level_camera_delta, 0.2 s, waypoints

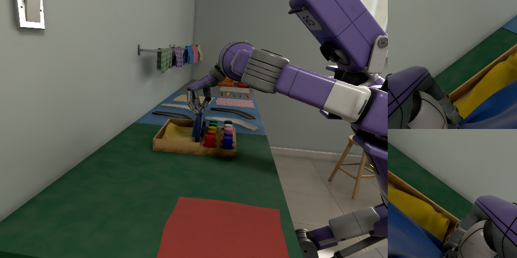R 43 266 1215, -2 100 -6, -100 -2 5, 0, tips 15 36 122, 21 47 125, 4 44 124, -13 47 122. L 26 241 1014, -2 100 -6, 99 2 -11, 0, tips 16 -32 123, 21 -47 124, 4 -45 124, -13 -47 121. Base. Camera 385, 2 29 96, 100 -6 0

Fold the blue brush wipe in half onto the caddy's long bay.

R495504498501499501500t505535481i497475486m501491494r500500500 L497512496502498500500t505460480i497523487m502511493r500499500 B500500500
